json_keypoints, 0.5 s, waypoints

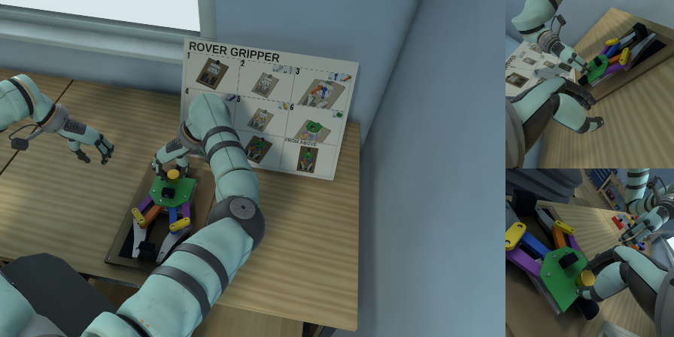R 474 66 69, -1 -2 -100, -68 73 0, 22, tips 11 21 104, 19 56 105, 4 56 105. L 379 217 106, 0 0 -100, -65 76 0, 24, tips 12 -21 104, 18 -58 105, 3 -57 105. Base. Camera 132 -392 785, 52 35 -78, 60 -80 4
{"right": {"points": [475.6, 68.3, 188.5, 488.1, 51.0, 68.6, 459.6, 81.7, 68.5], "thumb": [11.2, 21.2, 104.2], "index": [19.1, 55.8, 105.1], "middle": [3.7, 55.6, 105.1]}, "left": {"points": [379.8, 217.2, 225.9, 365.1, 233.5, 105.9, 393.7, 200.5, 105.9], "thumb": [12.2, -21.3, 103.8], "index": [18.1, -57.8, 105.2], "middle": [3.0, -57.5, 104.9]}, "base": [0.0, 0.0, 0.000]}

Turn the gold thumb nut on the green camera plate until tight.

{"right": {"points": [475.0, 68.4, 189.1, 476.4, 54.0, 69.3, 470.0, 78.8, 69.0], "thumb": [18.6, 54.6, 89.9], "index": [17.0, 35.4, 97.1], "middle": [4.0, 43.8, 100.2]}, "left": {"points": [379.2, 216.8, 226.2, 364.4, 233.3, 106.2, 393.2, 200.0, 106.2], "thumb": [12.4, -21.8, 103.9], "index": [18.1, -57.9, 105.1], "middle": [3.1, -57.5, 104.9]}}
